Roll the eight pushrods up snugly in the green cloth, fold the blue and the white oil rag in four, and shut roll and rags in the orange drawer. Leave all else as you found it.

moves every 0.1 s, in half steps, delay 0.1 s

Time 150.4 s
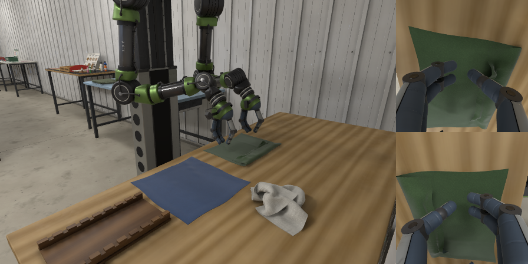C520 R524594483509599492428512568017t500483645i512516647m488517646e423551519 L558594515509599492575488435016t500517645i512484647m488484646e506551610

R443524537507500508500 L456524562
R457520528 L468520543504496505500
R475512516 L480512523
hold
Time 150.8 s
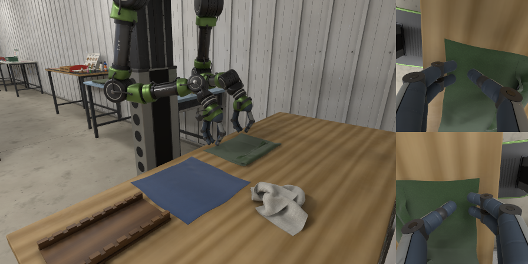C520 R514598489504600496427506568017t500483645i512516647m488517646e415549520 L550598527505600496578494438016t500517645i512484647m488484646e503549620

hold
L499500502
hold
hold
hold
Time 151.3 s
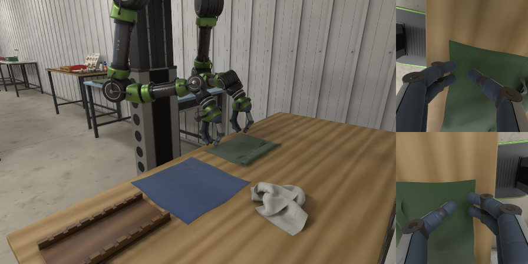C520 R513599490504600496427505568017t500483645i512516647m488517646e413549520 L549599528504600497579495439016t500517645i512484647m488484646e503548621

hold
hold
R502500501
hold
hold
R499500502
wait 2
R497502500 L499502502
R497506500 L499506502
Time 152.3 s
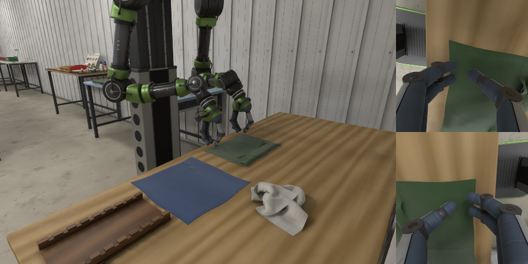C520 R513599490504600496427505568017t500483645i512516647m488517646e414549520 L549599528504600497579495439016t500517645i512484647m488484646e503548621

R497512500 L499512502
R497516500 L500516503
R497518500 L500518503
R497518500 L502518501
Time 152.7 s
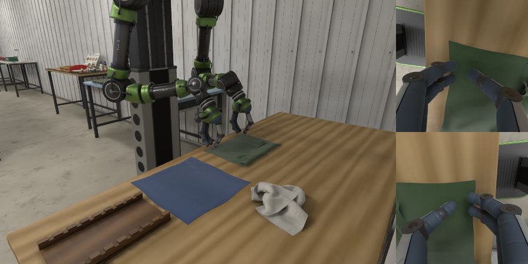C520 R513600490504600496427505568017t500483645i512516647m488517646e413549520 L549600528504600497579495439016t500517645i512484647m488484646e503548622

R497516500 L500516500
R497514500 L500512500
R499510502 L499508502
R499506502 L499506502
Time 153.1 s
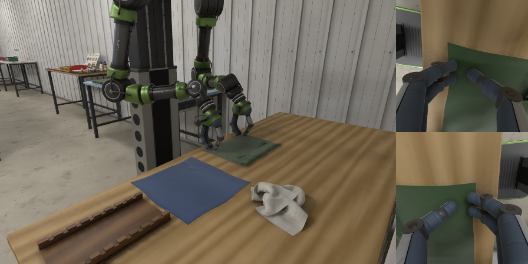C520 R512603490504600496427505568017t500483645i512516647m488517646e413549520 L549603528504600497579495439016t500517645i512484647m488484646e503548622

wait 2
Ri500501500
R500502500
hold
Ri500502501
R500502500t500505500i500497501m500496501 L500502500t500495500i500504500m500504500
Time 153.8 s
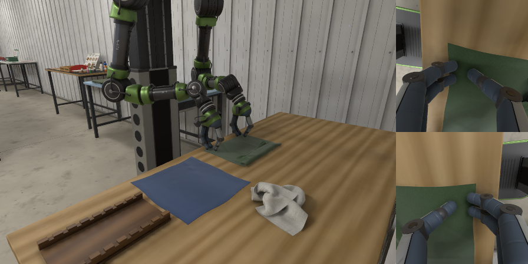C520 R512604490504600496427505568016t500483645i512516646m488516646e413549520 L549604528504600497579495439016t500517645i512485646m488484646e503548622

R501502498 L501502498
R502502497i500496500m500496500 L502502497t500495500
R504502495t500505500i500495500m500495500 L505502496t500495500i500504501m500504501
R505502496t500505500i500495500m500495500 L506502495t500495500i500504501m500504501
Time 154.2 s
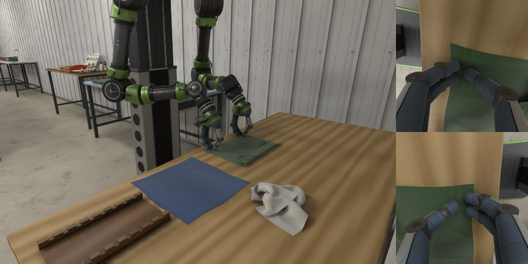C520 R513604490504600496427505568009t500487645i512513647m488513647e413549520 L549604528504600497579495439008t500513645i512488646m488488646e503548621

R505502496t500505500 L506502495t500495500
R505502496t500505500i500495500m500495500 L505502496t500495500i500505500m500505500
R504502495t500505500i500496500m500495500 L505502496t500495500i500505500m500505500
Rt500505500i500496500 Lt500495500i500505500m500505500
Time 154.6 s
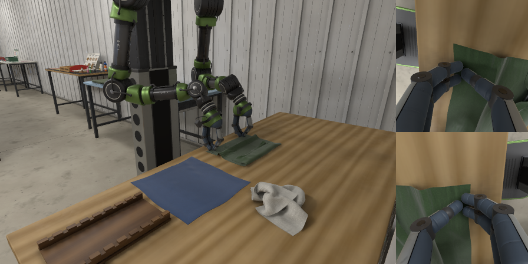C520 R514604489504600496427505568000t500493645i512507646m488507646e414549520 L550604527504600497579495439000t500506646i512494646m488493647e503548620

R501502498t500505500i500496500m500495500 L502502497t500495500i500505500m500505500
Ri500495500m500495500 Lt500498500i500503500m500503500
Ri500495500 Lt500494497i500504498m500505498
Rt500506497i500496498m500496498 Lt500489494i500508496m500508496
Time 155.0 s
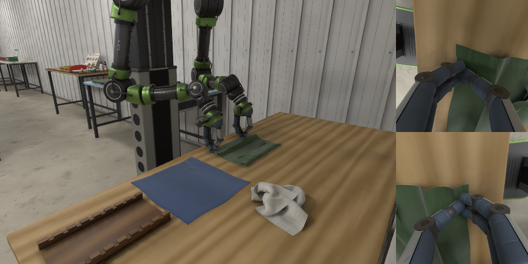C520 R514604489504600496427506568000t500495647i512505647m488504648e415549520 L550604527504600496579495439000t500505647i512496647m488495647e503549620

Rt500511494i500493496m500492496 Lt500486493i500510495m500510495
Rt500515493i500490495m500490495
Lt500488494
Rt500513494
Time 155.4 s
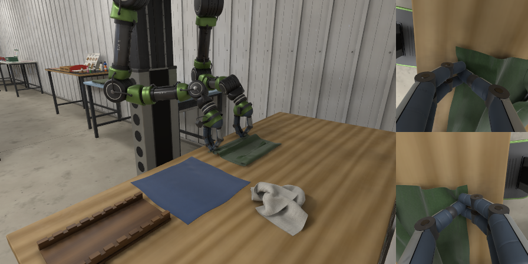C520 R514604489504600496427505568000t500498646i512503647m488503647e415549520 L550604527504600497579495439000t500502645i512497646m488497646e503549620

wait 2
R498500499 L500500500
R498498499 L500498500
R498494499 L500492500
R500490500 L502488501
R501484498 L503484500
R504482498 L503482500
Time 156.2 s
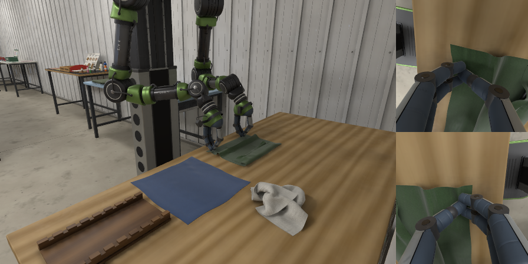C520 R514603488504600496427505568000t500498646i512503647m488503647e415549520 L551603527504600497579495438000t500502645i512497646m488497646e503549620

R504482498 L502484497
R504486498t500497500i500501500m500501500 L501486498t500503500i500499500m500499500
R501492498
hold
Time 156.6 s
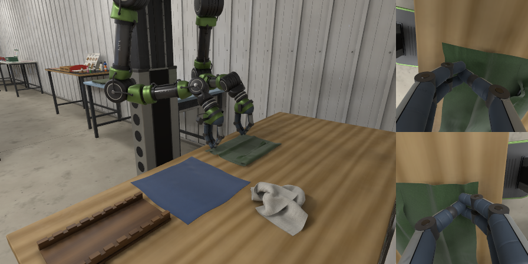C520 R515601488504600496427505568000t500497646i512504647m488504647e415550520 L551601526504600497579495439000t500503645i512497646m488496647e503549619

Lt500496499i500503499m500503499
Rt500501499i500499499m500499499 Lt500497499i500502499m500502499
Lt500498499
Lt500499500i500501500m500501500
Rt500502499i500498499m500498499
hold
Lt500500499
Rt500502499 Li500501500m500501500
hold
Lt500498499i500501499m500501499
Rt500502499
Li500501499m500501499
Lt500497499i500502499m500502499
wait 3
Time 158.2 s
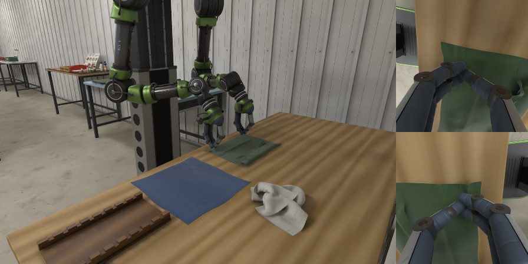C520 R515600488504600496427505568000t500495645i512504646m488504646e416550520 L551600526504600497579495439000t500505645i512496646m488496646e503549619

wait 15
R499498502502500501500t500501500i500499500m500499500 L500500500502502501500t500499500i500501500m500501500
Rt500494500i500506500m500506500 Lt500506500i500494500m500494500
R499498502503500502500t500485501i500515501m500515501 L500498500503500502500t500515500i500485500m500485500
R499498502503500502500t500481500i500518500m500517500 L499498502503500502500t500519500i500483500m500483500
R499498502504500505500i500515500m500515500 L499498502504500505500i500485500m500485500
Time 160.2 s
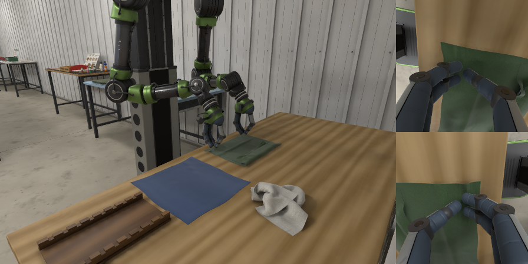C520 R515600488503600498427504568008t500487646i512512647m488512647e416550520 L551600526503600498578496438007t500513645i512489646m488489646e503549618

R499498502505500506500 L499498502505500506500
R499498502505500506500i500504500 L499498502505500506500
R499498502505500506500 L499498502505500506500
L499498502
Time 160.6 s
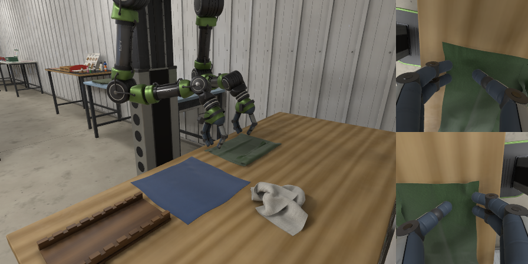C520 R515600488500600500427500568030t500476645i512523646m488523646e418550520 L551600526500600500578500438030t500524645i512477646m488477646e504550616

R499498502503500502500
L499498502502500501500
hold
hold
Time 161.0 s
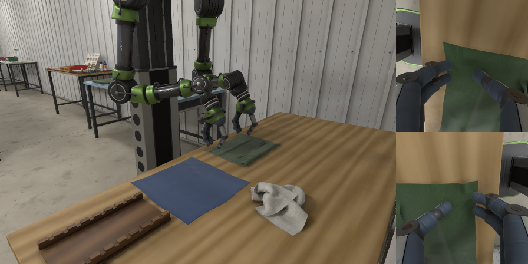C520 R515600488498600502427497568030t500476645i512523646m488523646e419550520 L551600526498600502578503438031t500524645i512477646m488477646e504550615

hold
R500502500 L499502502
R500504500 L499504502
R500508500 L500508500
R500510500 L500510500
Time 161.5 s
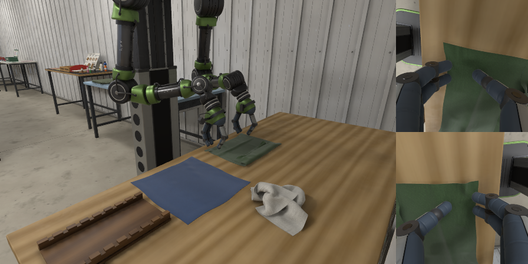C520 R515600488498600502427497568030t500476645i512523646m488523646e419550520 L551600526498600502578503438031t500524645i512477646m488477646e504550615

R500514500 L500514500
R500514500 L500516500
R500516500 L500516500
R500514500 L500514500
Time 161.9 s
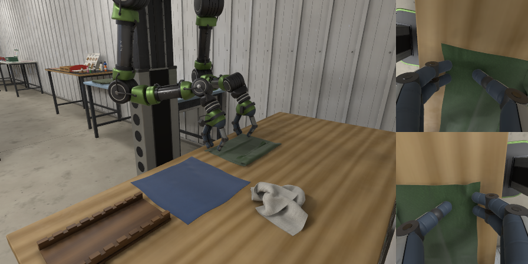C520 R515602488498600502427497568030t500476645i512523646m488523646e419551520 L551603526498600502578503438031t500524645i512477646m488477646e504550615

R500512500 L500512500
R500508500
hold
R497506500t500499501
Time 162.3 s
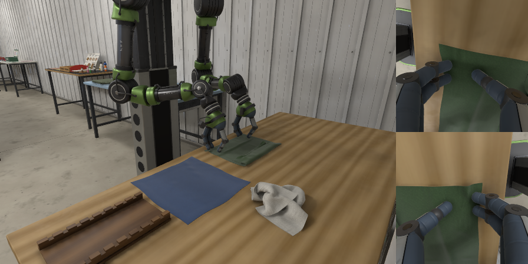C520 R515604488499600502427498568030t500476645i512523646m488523646e420550520 L552604526499600502578502438030t500524645i512477646m488477646e504550615

Rt500498501 L499506502t500502501
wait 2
R500506500t500503501i500496500m500495500 L500506500t500497501i500504500m500505500
R501506498 L501506498
R502506497t500504500i500496500 L502506497t500496500i500504500
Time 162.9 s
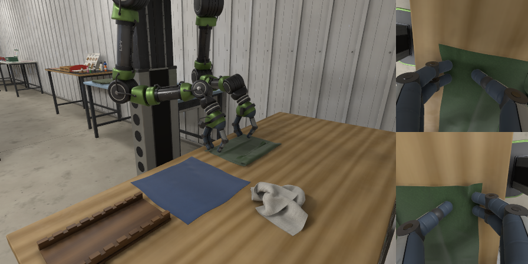C520 R515604488499600501427498568027t500478645i512522646m488522646e419550520 L552604526499600501578502438027t500522645i512478646m488479646e504550615

R502506497502500504500t500505500i500496500m500495500 L502506497t500496500i500504500m500505500
R502506497t500504500i500496500m500495500 L501506498t500496500i500504500m500505500
R502506497t500504500i500496500 L501506498502500504500i500504500
R501506498t500504500i500496500m500495500 L502506497t500497501i500504500m500504500
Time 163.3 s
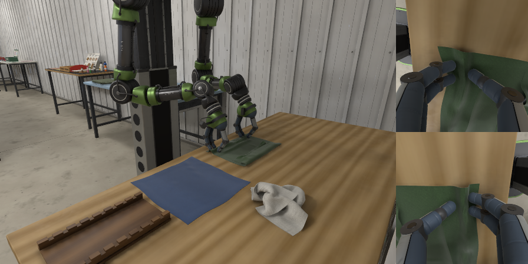C520 R516604487498600502427498569018t500482645i512518646m488517646e421551520 L553604525499600501578502438018t500518645i512482646m488483646e504550614

R501506498503500502500i500496500m500495500 L504506498t500497501i500504500m500504500
R502506497t500503501i500496500 L504506498503500502500t500497501i500504500m500504500
R502506497504500505500t500503501i500496500m500495500 L502506497505500504500t500497501i500504500m500504500
R502506497t500503501i500496500m500495500 L502506497t500497500i500504500m500504500
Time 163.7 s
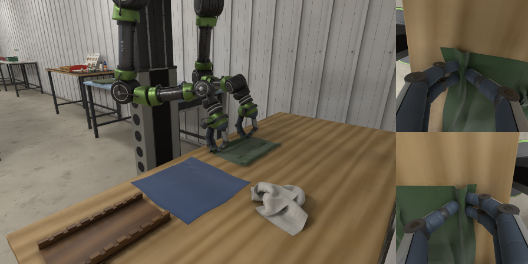C520 R517604486498600503427497569008t500487645i512513646m488511646e422551519 L554604524498600502578503438008t500513645i512487646m488488646e505550612

R502506497t500503501i500496500m500495500 L502506497504500505500t500496500i500504500m500505500
R501506498503500502500t500504501i500496500m500495500 Lt500497501i500505500m500505500
Rt500504501i500495500m500495500 Lt500497501i500505500m500504500
Rt500504500i500495500m500495500 Lt500497501i500505500m500505500
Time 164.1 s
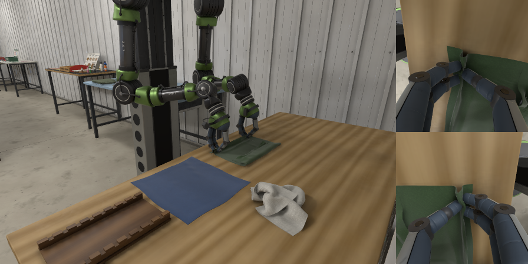C520 R518604485496600504427495568000t500492645i512509646m488506647e424551519 L554604523496600503578505438000t500508645i512491647m488493647e506551610

Rt500505500i500495500m500495500 Lt500496501i500505500m500505500
Rt500501500i500495500 Lt500501500i500506499m500506499
Ri500494500m500498499 Li500507499m500506499
Rt500505498i500496498m500495498 Lt500496498i500505498m500505498
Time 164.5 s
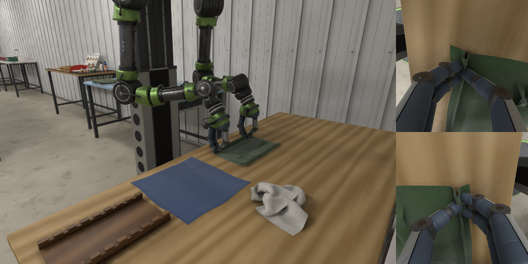C520 R518604485496600504427495568000t500492646i512505648m488504648e425551519 L554604523496600503578506438000t500508646i512493648m488495648e506551610

Rt500509496i500494496m500492496 Lt500491497i500507497m500507497
Rt500513494i500491495m500489495 Lt500486494i500509495m500509495
Rt500513494
hold
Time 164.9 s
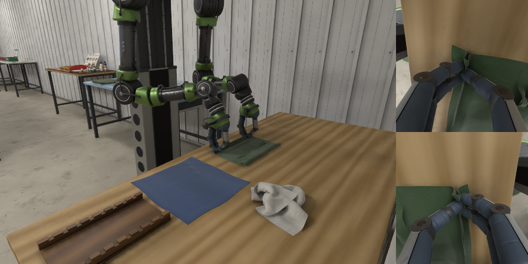C520 R518604485496600504427494568000t500493645i512505647m488504647e425551519 L554604523495600503578506438000t500507645i512494647m488496647e506551610

hold
R497502500499500502500 L498502503501500498500
R497494500498500499500 L499494502500500497500
R501482498495500496500 L500482500496500495500
R502468497494500495500 L502468497495500494500
R506456495494500495500 L505456494495500494500
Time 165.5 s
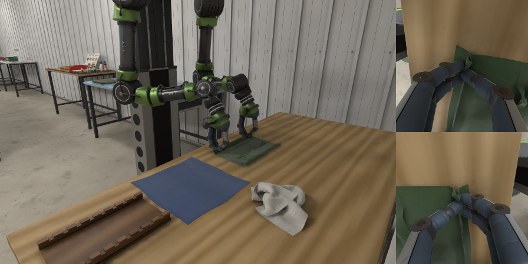C520 R518603485496600504427495569000t500493646i512505647m488504647e424551519 L554604523496600503578505438000t500507645i512494647m488495647e506551611

R508450493495500494500 L508450493496500495500
R511450488 L510450490t500488495
R512450487 L514450488
R516452485 L516452485
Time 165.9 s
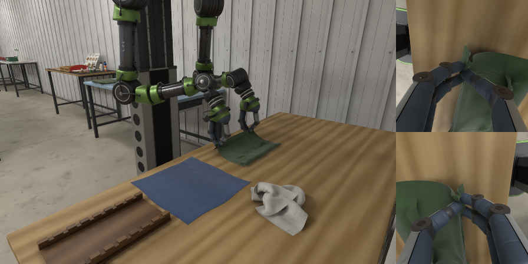C520 R519596484500600500427500569000t500493645i512505647m488504647e424551519 L555596522500600501578501438000t500507645i512494647m488495647e506551610

R518454483 L519454482
R522456481 L520456480
R524458478 L523458480
R525462476 L524460478
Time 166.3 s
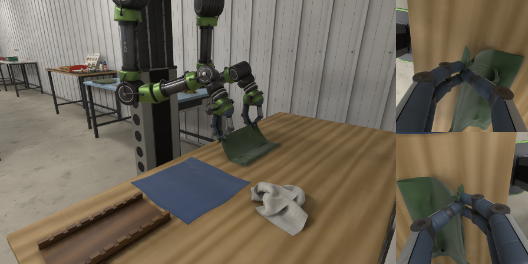C520 R522588481500600500427500569000t500493645i512505647m488504647e429552518 L558588519500600501578500438000t500507645i512494647m488495647e508552605

R526464475 L526464475
R528468473 L528468473
R532470471 L532470471
R533474469 L533474469
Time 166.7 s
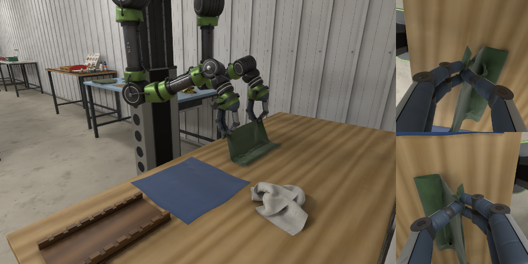C520 R527583477500600500427500569000t500493645i512505647m488504647e436552516 L563583515500600501578501438000t500507645i512494647m488495647e511552599

R534476468 L534476468
R534480468 L534480468
R535484466 L535484466498500499500
R535488466 L536488465
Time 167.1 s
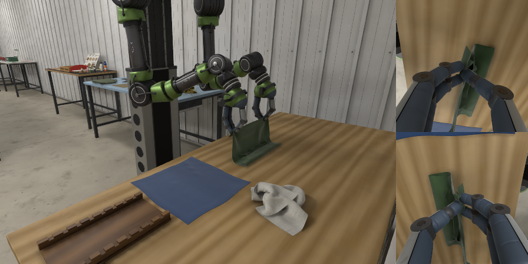C520 R533579472500600500427500569000t500493645i512505647m488504647e444552513 L568579510500600501578501438000t500507645i512494647m488495647e515552591

R536492465 L536492465
R536496465 L536496465
R536500465 L538500466
R536504465 L537506467
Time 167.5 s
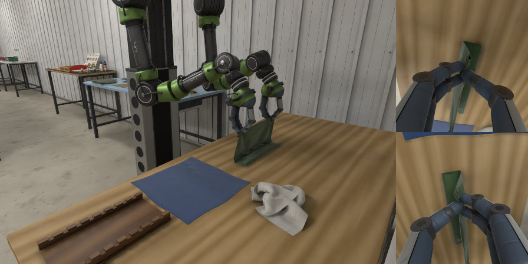C520 R539577466500600500427500569000t500493645i512505647m488504647e451551510 L574577504500600500578500438000t500507645i512494647m488495647e519551584

R535508466 L537508467
R534512468 L534512468
R532514471 L532512471
R525512476 L525512476
